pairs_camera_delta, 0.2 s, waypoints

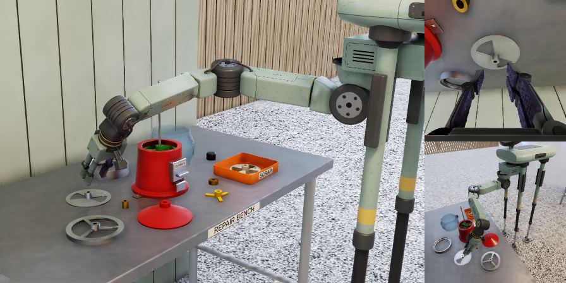R -323 89 1550, -40 64 65, -74 19 -64, 42. Base. Camera 645, 2 -95 -30

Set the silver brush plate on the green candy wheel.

position x=-9 y=+15 z=+16 | base forward=+0 left=+0 turn_left=+0.0
